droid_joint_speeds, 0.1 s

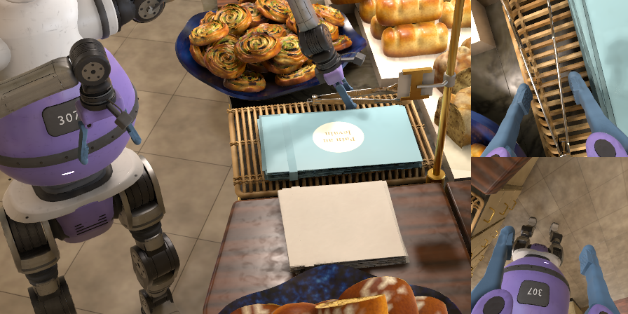R joints 101 8 -80 87 -80 102 -100, 445 16 305, 0 0 -100, 0 -100 0, 100. L joints -8 112 -57 97 -120 18 99, 254 731 22, 19 38 -91, 89 -45 0, 58. Torso joints 316. Camera 1673 -258 1324, -69 31 -66, 46 88 -7

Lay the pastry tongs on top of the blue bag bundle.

[0.00, 0.00, 0.00, 0.00, 0.00, 0.00, 0.00, 0.00, 0.01, -0.01, 0.01, -0.01, 0.03, 0.06, 0.04, 0.82, 0.000]
